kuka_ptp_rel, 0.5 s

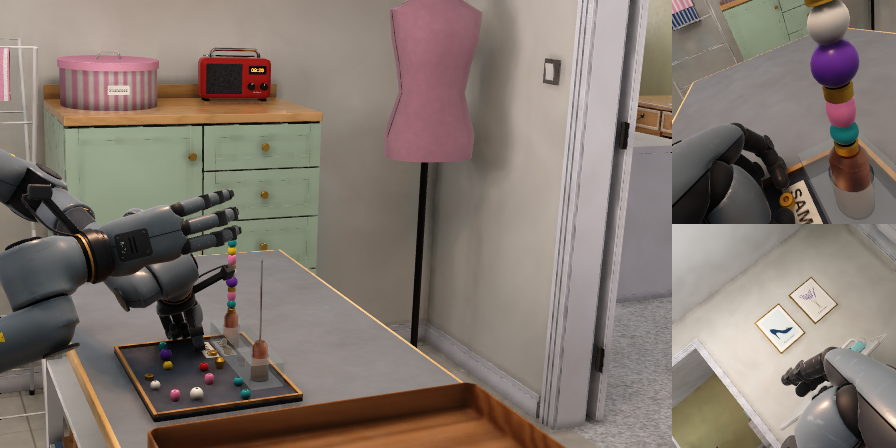R joints -31 18 28 134 -81 27 -163, 434 -309 352, 69 72 -2, 70 -66 27, 96, tips 17 -13 122, 29 106 123, 6 107 125, -18 107 121. L joints 56 26 -80 87 36 -108 169, 573 89 9, 30 1 -95, 0 -100 -1, 8, tips 17 -29 107, 25 -63 108, 6 -44 71, -13 -40 63. Torso joints 709. Base. Camera 78 -1494 640, 42 88 -23, 90 -43 4

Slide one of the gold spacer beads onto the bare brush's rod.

R: PTP_REL {A1 0.04, A2 0.07, A3 -0.03, A4 -0.03, A5 -0.08, A6 -0.05, A7 0.09}
L: PTP_REL {A1 -0.11, A2 0.32, A3 -0.06, A4 -0.03, A5 -0.19, A6 0.99, A7 -0.67}
L: GRIP(2.5)
L: SET_thumb({thumb_x -0.1, thumb_y -4.5, thumb_z 1.0})
L: SET_index({index_x 0.4, index_y 3.5, index_z 0.8})
L: SET_middle({middle_x 0.0, middle_y 0.1, middle_z 2.1})
L: SET_ring({ring_x 0.0, ring_y 0.0, ring_z 1.4})
